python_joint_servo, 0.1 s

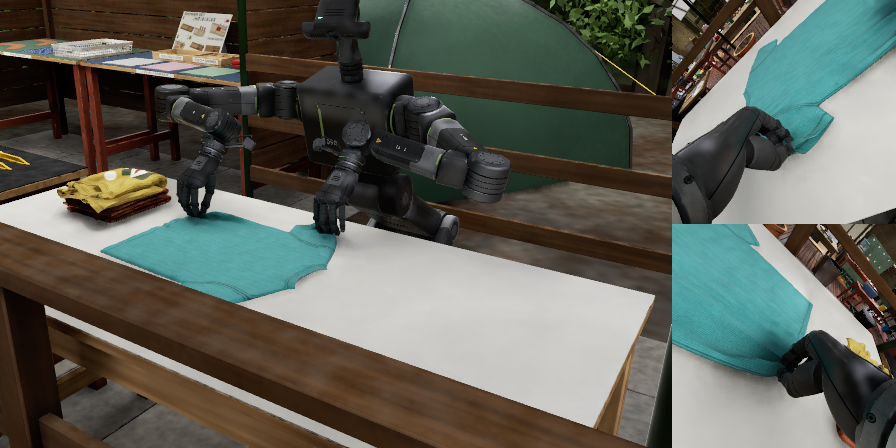R joints 106 46 -92 119 54 -79 77, 539 -145 15, 1 0 -100, 100 0 1, 0, tips 16 46 120, 18 60 125, 3 58 124, -13 54 122, -28 56 110. L joints 86 54 -70 137 49 -94 76, 455 171 17, 1 0 -100, -100 0 -1, 0, tips 19 -47 121, 24 -59 127, 5 -51 123, -13 -49 122, -28 -51 110. Torso joints 129. Base. Camera 1673 985 600, -78 -51 -36, -55 84 1
right.servo_j([1.847, 0.795, -1.606, 2.069, 0.940, -1.374, 1.349])
right.gripper.move(0.000)
right.move_thumb(0.016, 0.046, 0.120)
right.move_index(0.018, 0.060, 0.125)
right.move_middle(0.003, 0.058, 0.124)
right.move_ring(-0.013, 0.054, 0.122)
right.move_little(-0.028, 0.056, 0.110)
left.servo_j([1.506, 0.935, -1.219, 2.390, 0.862, -1.639, 1.331])
left.gripper.move(0.000)
left.move_thumb(0.019, -0.047, 0.121)
left.move_index(0.024, -0.059, 0.127)
left.move_middle(0.005, -0.051, 0.123)
left.move_ring(-0.013, -0.049, 0.122)
left.move_little(-0.028, -0.051, 0.110)
torso.move(0.129)
base.move(0.000, 0.000, 0.000)

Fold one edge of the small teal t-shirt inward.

right.servo_j([1.845, 0.795, -1.606, 2.063, 0.951, -1.373, 1.344])
right.move_thumb(0.020, 0.071, 0.106)
right.move_index(0.020, 0.038, 0.116)
right.move_middle(0.004, 0.049, 0.120)
left.servo_j([1.512, 0.929, -1.216, 2.383, 0.873, -1.644, 1.327])
left.move_thumb(0.020, -0.075, 0.105)
left.move_index(0.019, -0.034, 0.115)
left.move_middle(0.005, -0.045, 0.120)
